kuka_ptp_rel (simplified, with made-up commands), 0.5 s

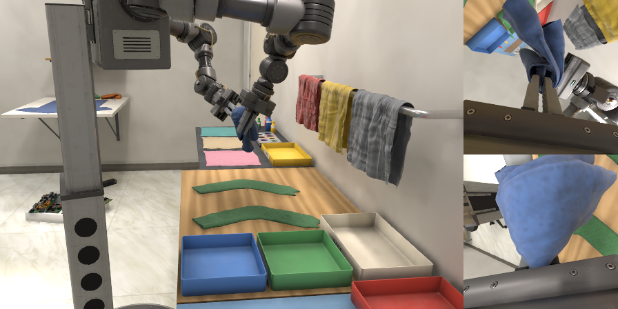R joints 82 24 -103 107 -70 13 84, 371 -116 272, -41 17 -90, 91 3 -41, 8. L joints 78 23 -146 108 41 10 -172, 387 -23 306, -4 -98 -18, 59 -17 79, 8. Torso joints 944. Base. Camera -136 -1211 537, 38 88 -28, 92 -39 1

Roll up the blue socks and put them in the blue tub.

R: PTP_REL {A1 0.58, A2 2.85, A3 -1.95, A4 1.04, A5 1.09, A6 0.02, A7 -2.03}
R: GRIP(5.2)
L: GRIP(8.8)
